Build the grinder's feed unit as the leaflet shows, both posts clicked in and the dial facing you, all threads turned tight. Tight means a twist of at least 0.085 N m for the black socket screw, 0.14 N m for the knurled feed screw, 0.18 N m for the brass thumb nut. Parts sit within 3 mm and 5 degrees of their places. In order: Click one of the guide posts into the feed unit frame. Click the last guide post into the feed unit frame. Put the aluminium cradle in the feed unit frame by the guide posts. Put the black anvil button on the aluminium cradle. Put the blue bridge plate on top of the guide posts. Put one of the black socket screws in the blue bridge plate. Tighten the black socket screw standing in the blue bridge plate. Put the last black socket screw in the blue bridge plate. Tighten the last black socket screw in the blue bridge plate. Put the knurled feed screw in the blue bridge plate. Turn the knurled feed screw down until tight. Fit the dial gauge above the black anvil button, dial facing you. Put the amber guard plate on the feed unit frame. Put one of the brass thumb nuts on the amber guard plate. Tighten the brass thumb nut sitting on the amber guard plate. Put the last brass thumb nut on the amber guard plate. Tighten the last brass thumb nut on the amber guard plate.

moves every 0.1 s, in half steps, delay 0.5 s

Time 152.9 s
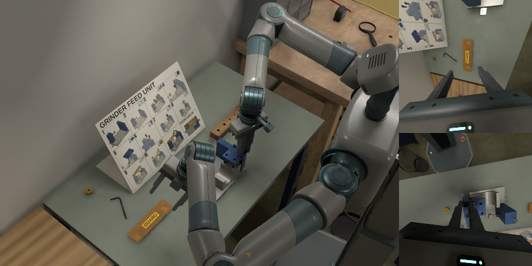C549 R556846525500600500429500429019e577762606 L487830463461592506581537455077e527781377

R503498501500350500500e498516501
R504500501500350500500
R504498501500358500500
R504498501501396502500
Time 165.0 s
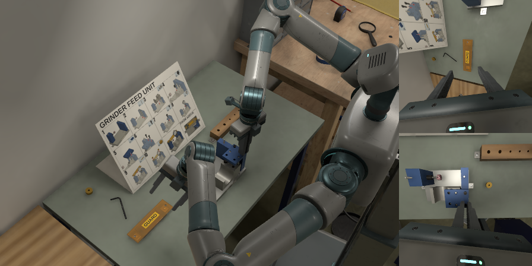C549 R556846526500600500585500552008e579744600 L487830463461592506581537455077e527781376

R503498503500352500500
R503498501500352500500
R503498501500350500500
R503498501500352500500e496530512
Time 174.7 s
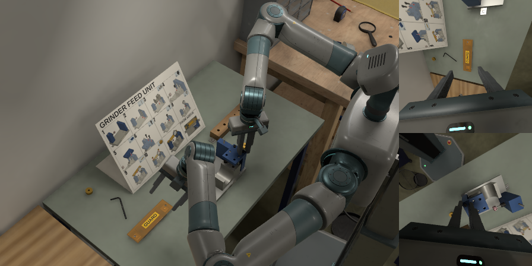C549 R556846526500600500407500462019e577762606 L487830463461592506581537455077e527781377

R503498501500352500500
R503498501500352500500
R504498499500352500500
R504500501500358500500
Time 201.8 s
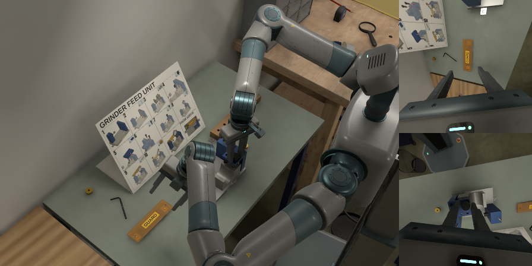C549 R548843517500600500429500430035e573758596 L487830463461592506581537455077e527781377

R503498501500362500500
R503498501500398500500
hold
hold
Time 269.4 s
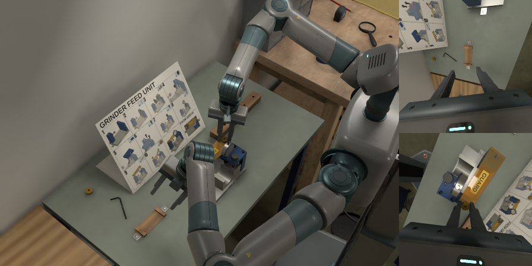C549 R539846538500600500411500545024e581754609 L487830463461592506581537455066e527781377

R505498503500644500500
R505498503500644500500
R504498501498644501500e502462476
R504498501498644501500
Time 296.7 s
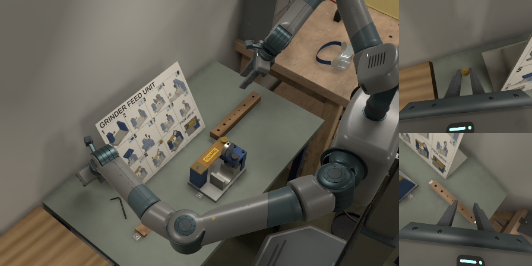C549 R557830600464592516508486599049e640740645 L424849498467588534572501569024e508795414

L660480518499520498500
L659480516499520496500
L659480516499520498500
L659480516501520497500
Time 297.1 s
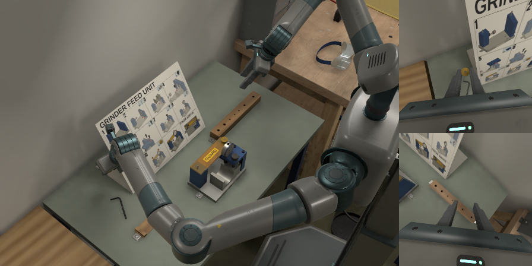C549 R558830600464592516508486599049e639740646 L445840500470588536578501563024e511792403

L659480516501520497500
L659480516501520497500
L658480517501520497500e500490500
L653484516502520499500e497488505
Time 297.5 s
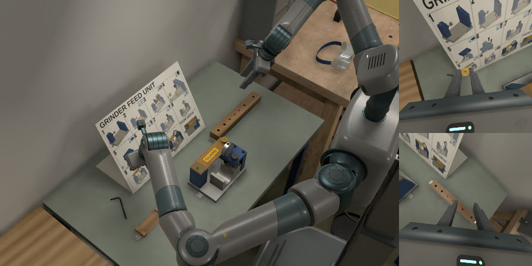C549 R557830600464592516508486599049e640740645 L469837502474588539584501555024e514790396

L630500516502516499500
L601520512502514499500
L564534508
L535538503
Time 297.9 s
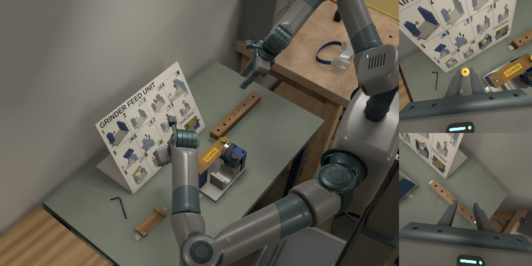C549 R558830600464592516508486599049e640740645 L490834505478588541588500547024e516790394

L515532501499502498500
L506526500
hold
hold
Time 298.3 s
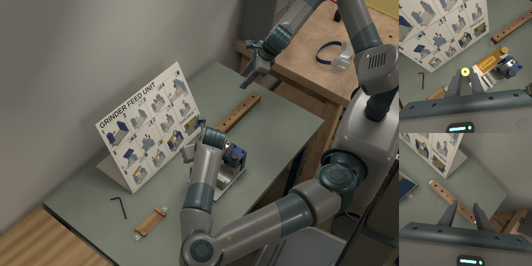C549 R558830600464592516508486599049e640740645 L512834507481588544592501538024e515790394

hold
L502500499
hold
hold
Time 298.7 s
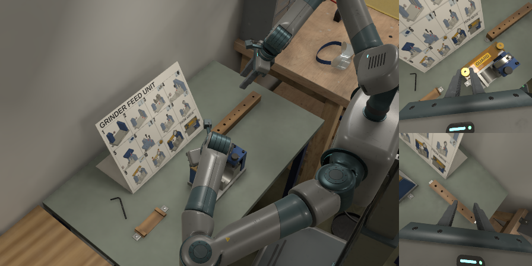C549 R557830600464592516508486599049e640740645 L515840507483588544593500537024e515792394

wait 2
L503500501
L501504502
L501508502
L501510502
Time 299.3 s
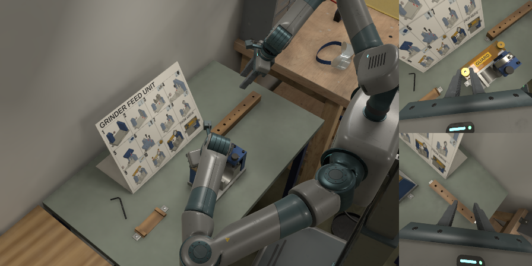C549 R557830600464592516508486599049e640740645 L515840507483588544593500537024e516792394

L501512502
L502512499
L502512499
L502512499
L502514499
L502512499
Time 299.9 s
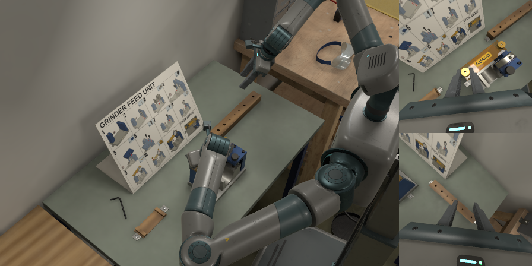C549 R557830600464592516508486599049e640740645 L515842508483588544593500537024e515793395

L502512499
L502498499
hold
hold
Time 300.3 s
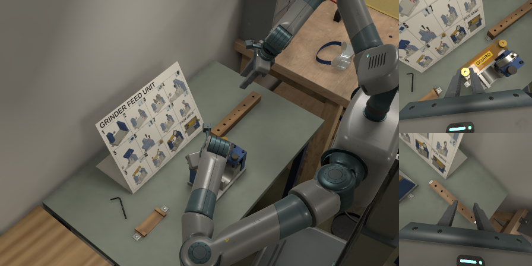C549 R558830600464592516508486599049e640740645 L515844508483588544593500537024e516795394

hold
hold
hold
L502498499500500500512
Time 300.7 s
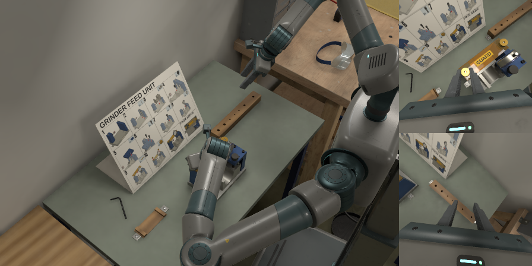C549 R558830600464592516508486599049e640740645 L515845508483588544593500537024e516795394

hold
hold
L503498501496500499500
L503500501490500495500
L501500502480500492500
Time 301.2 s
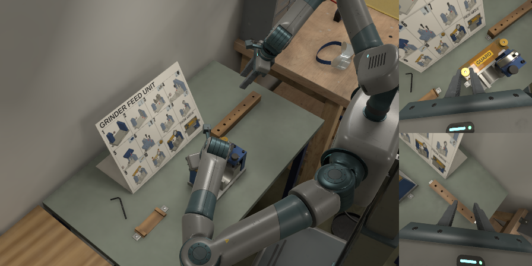C549 R558830600464592516508486599049e640740645 L515845508483588544593500537024e516795394

L500502500471500489500
L502502499464500487500
L502502499459500484500
L502500499457500485500
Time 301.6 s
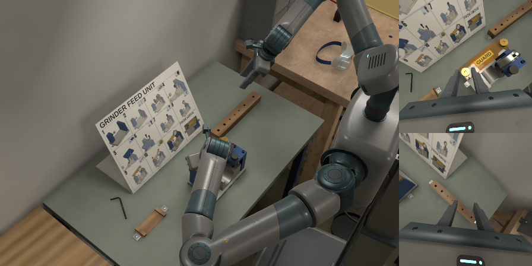C549 R558830600464592516508486599049e640740645 L515845508483589543593500537036e515795396

L502498499457500485500
L504498499462500487500
L504498499471500489500
L504496499478500492500
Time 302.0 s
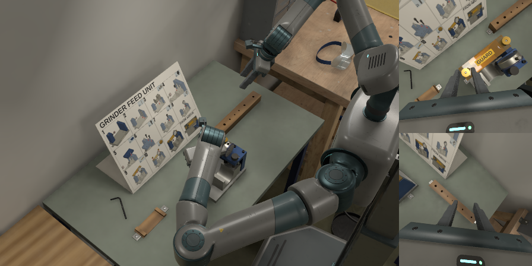C549 R557830600464592516508486599049e640740645 L515846508490596527593499537036e510792406

L503498497485500494500
L501498497
hold
hold
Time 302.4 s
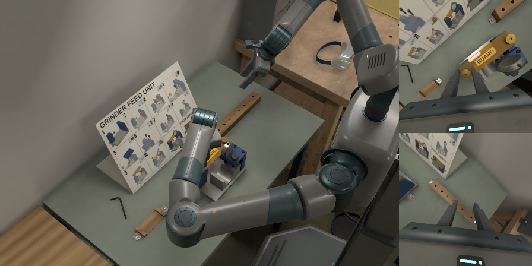C549 R557830600464592516508486599049e640740645 L515846508497600507593500537036e505789420

hold
hold
hold
hold
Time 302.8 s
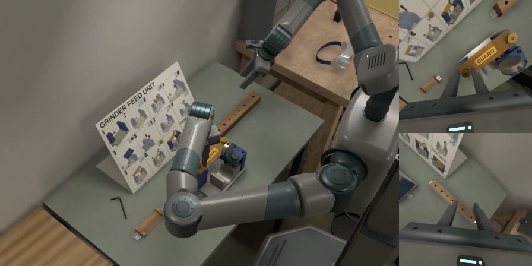C549 R558830600464592516508486599049e640740645 L515846508500600500593500537036e504789424

hold
L501500497500542500464
L501500497500584500500
L502500499500622500500e499498504
L499498498500636500500
L499500498500640500500
L499500498500642500500
L499500498500642500500
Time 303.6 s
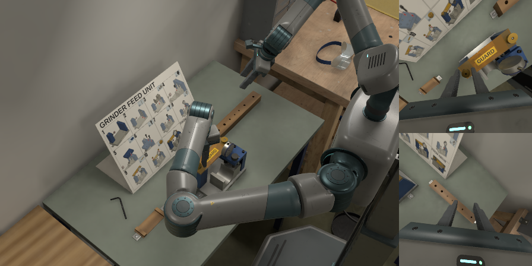C549 R558830600464592516508486599049e640740645 L515846508500600500596500529025e504789424

L499498498500642500500e499502498
L499498498500642500500
L499500498500642500500
L499500498500642500500
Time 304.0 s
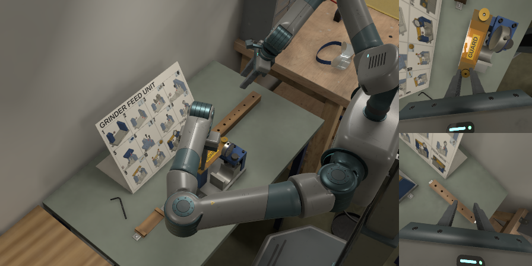C549 R558830600464592516508486599049e640740645 L515846508500600500595500468024e504788424

L499500498500642500500e499496498
L497500499500642500500
L497500499500642500500
L497500499500642500500
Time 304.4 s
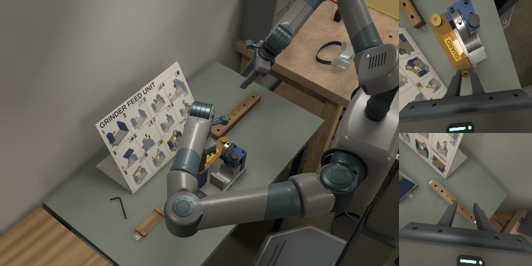C549 R558830600464592516508486599049e640740645 L515846508500600500538500407024e504789424

L497500499500626500500
L497500499500554500500
L498498501500468500510
L498498501500398500500
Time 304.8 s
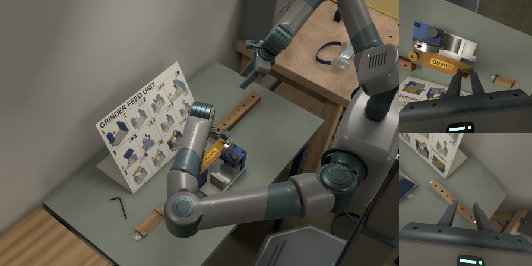C549 R558830600464592516508486599049e640740645 L515846507500600500463500407024e504788424

L500498500500364500500e499500498
L502498499500354500500
L504498499500352500500
L504498499500350500500e499494498
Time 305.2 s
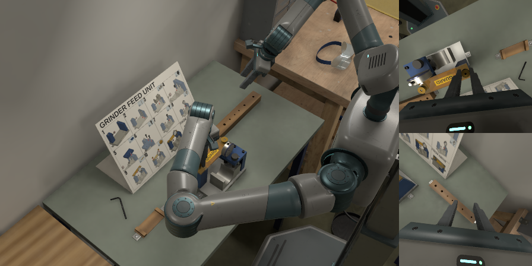C549 R558830600464592516508486599049e640740645 L515846507500600500419500441027e504789424

L502500499500348500500
L502498499501348502500
L502498499501348502500
L502498499500350500500
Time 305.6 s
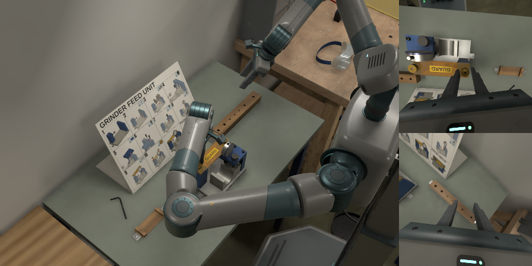C549 R557830600464592516508486599049e640740645 L514846508500600500475500403034e504789424

L502498499500350500500
L502498499500350500500
L502498499500348500500e500498500
L502498499500348500500
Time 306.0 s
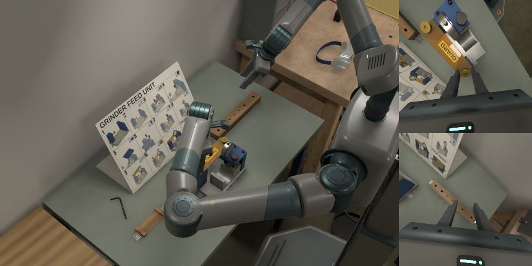C549 R558830600464592516508486599049e640741645 L515846508500600500545500411034e504788424

L502498499500348500500
L501500497500350500500
L501500497500350500500
L502498499500350500500e499494504
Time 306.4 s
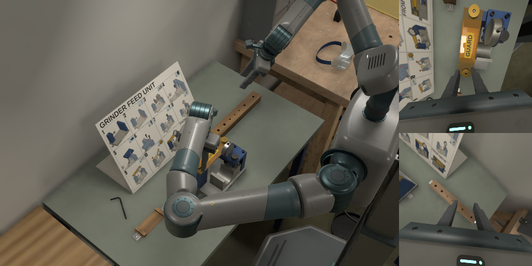C549 R558830600464592516508486599049e640741645 L515846508500600500596500471034e504789424

L502498499498348501500
L502498499498348501500
L502498499500348500500
L502498499500350500500
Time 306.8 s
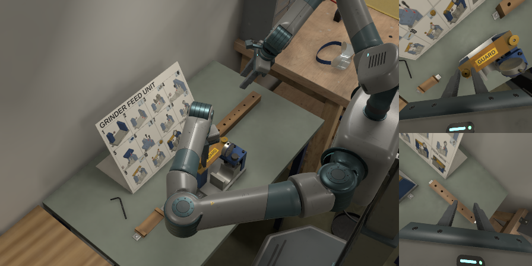C549 R558830600464592516508486599049e639740645 L515846508500600500581500558034e505789424

L502498499500356500500
L502498499500394500500
hold
hold
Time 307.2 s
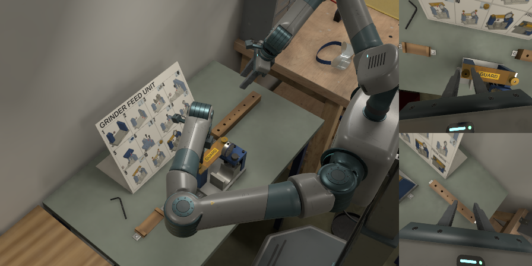C549 R558830600464592516508486599049e640740645 L515846508500600500524500597034e504788424

hold
hold
hold
L501498497500544500466
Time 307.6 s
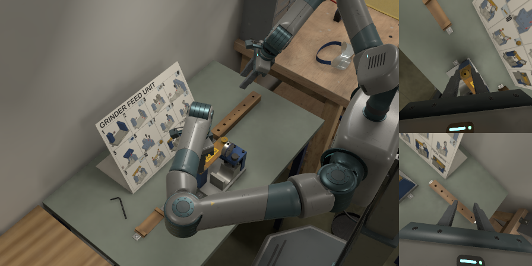C549 R558830600464592516508486599049e640740645 L515846508500600500450500586034e504788424

L501498497500590500500e499494504
L502498499501628502500
L500498500501644502500
L502498499501650502500
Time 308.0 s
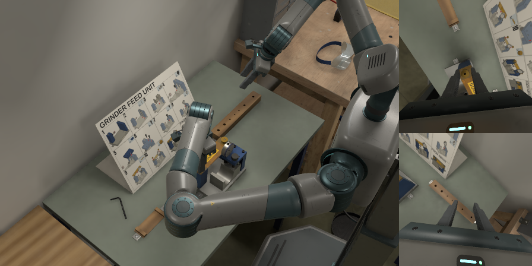C549 R558830600464592516508486599049e640740645 L515846508500600500441500581034e504789424

L502498499500650500500
L502498499500652500500
L502498499502650499500e501502502
L501498497502652499500
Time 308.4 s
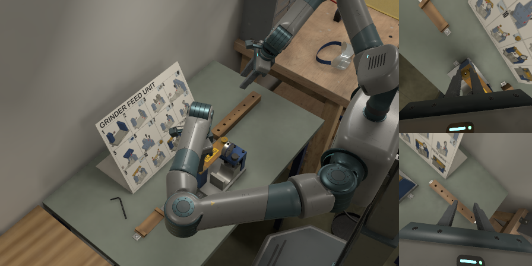C549 R558830600464592516508486599049e640741645 L515846508500600500481500598024e504788424

L501498497502652499500
L501498497502652499500
L499498498502650499500e501500502
L499498498500650500500
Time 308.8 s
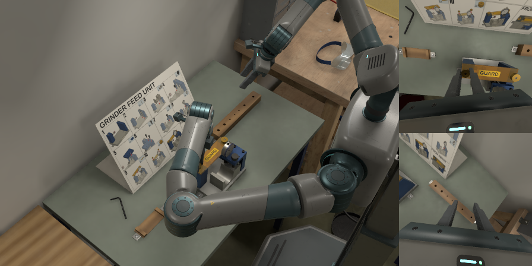C549 R558830600464592516508486599049e640741645 L515846508500600500550500587024e504789424

L499498498500650500500
L499498498500652500500
L499498496500652500500
L499498496500650500500e500498500
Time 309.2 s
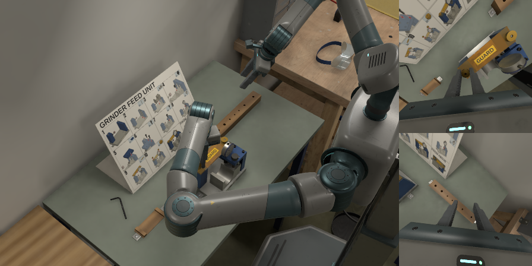C549 R558830600464592516508486599049e640740645 L515846508500600500597500523024e504789424

L497498497500650500500
L497498499500650500500
L497498499500650500500
L497498499500650500500
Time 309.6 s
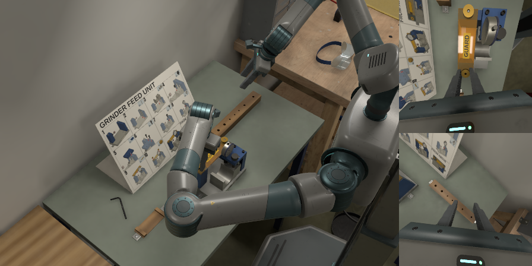C549 R558830600464592516508486599049e639740645 L515846508500600500584500445024e504789424

L497498499500652500500e499496504
L497498499500652500500
L497498499500636500500
L498498501500560500500
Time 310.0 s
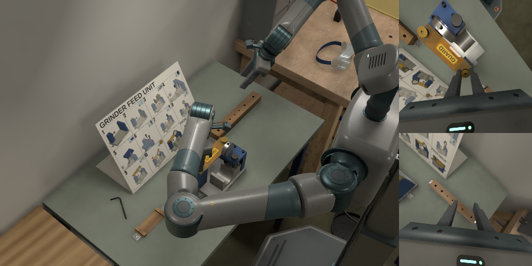C549 R558830600464592516508486599049e640740645 L515846508500600500508500400024e504789424

L498498501501472502510
L498498501501400502500
L500498500500366500500
L502498499500354500500e499496504
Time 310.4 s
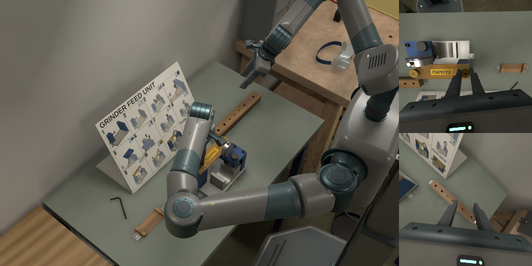C549 R558830600464592516508486599049e640740645 L515846507500600500433500426024e504789424

L504498499500350500500
L504498499500348500500
L502498499500348500500
L502498499500348500500
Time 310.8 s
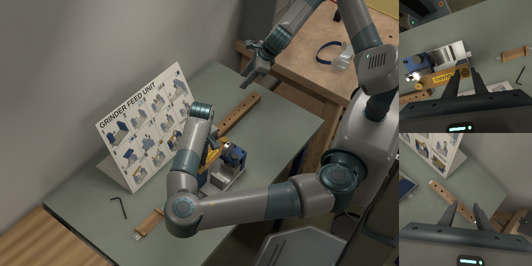C549 R557830600464592516508486599049e640740645 L514846508500600500440500420034e504789424

L501498497500350500500e500500500
L502498499500350500500
L502498499500350500500
L502498499500348500500
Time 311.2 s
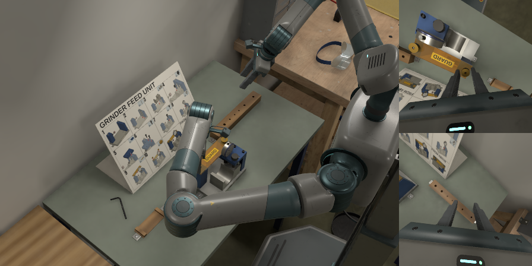C549 R558830600464592516508486599049e640740645 L515846508500600500506500400034e504789424

L502498499500348500500e499496498
L502498499500348500500
L501498497500350500500
L501498497498350501500
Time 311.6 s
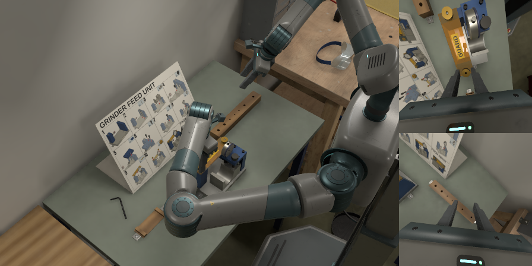C549 R558830600464592516508486599049e640740645 L515846508500600500582500443034e504789424

L501500497498350501500
L502500499498348501500
L502500499501348502500
L502498499501348502500e500498500
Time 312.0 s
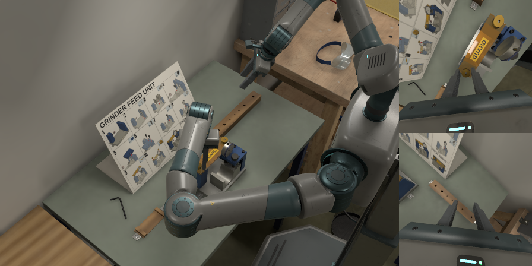C549 R558830600464592516508486599049e640741645 L515846508501600500598499521034e504788424

L502498499501350502500
L502498499500350500500
L502498499500356500500
L502498499500394500500
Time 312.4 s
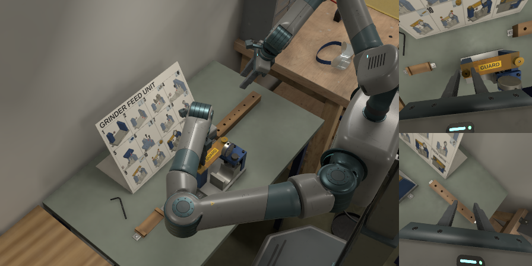C549 R558830600464592516508486599049e640741645 L515846508501600500560500580034e504789424

L502498499500438500500
hold
hold
hold
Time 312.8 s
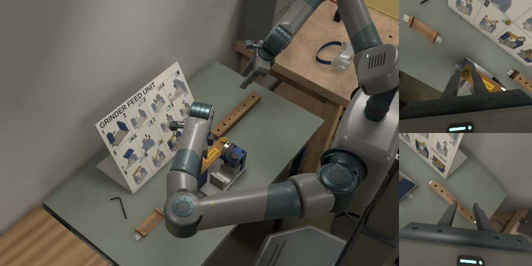C549 R558830600464592516508486599049e640740645 L515846508500600500474500596034e504789424

hold
L502498499500546500466e499496504
L502498499500590500500
L502498499500630500500
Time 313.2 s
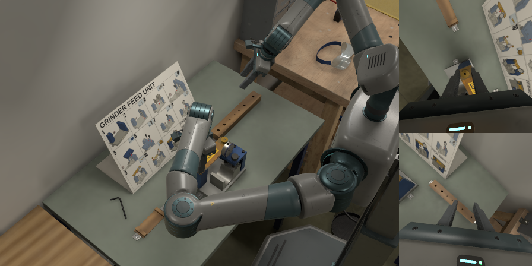C549 R558830600464592516508486599049e640740645 L515846508500600500441500581034e504789424

L500498500500644500500
L502498499500648500500e499498504
L502498499500650500500
L502498499500652500500
